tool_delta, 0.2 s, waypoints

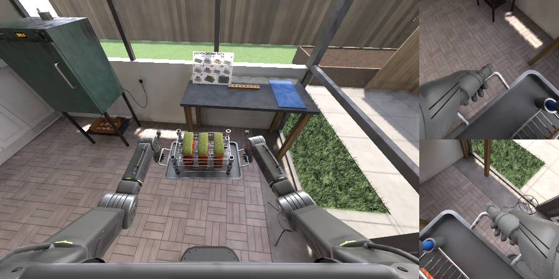R 177 679 469, -61 76 23, 79 59 17, 0, tips 53 81 67, 19 67 86, 4 60 87, -11 57 83, -26 56 73. L -245 680 471, 62 75 22, 79 -59 -18, 0, tips 54 -81 67, 19 -67 86, 4 -59 86, -11 -57 83, -27 -56 74. Base. Head 0 49. Camera 756, 0 76 66, 100 0 0

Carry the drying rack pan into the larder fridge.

R500499495498499500500t499500500i500496498m500500500r500500500l501498499 L500503496502499500500t500500500i501504498m500500500r500500500l500501500 B450519503
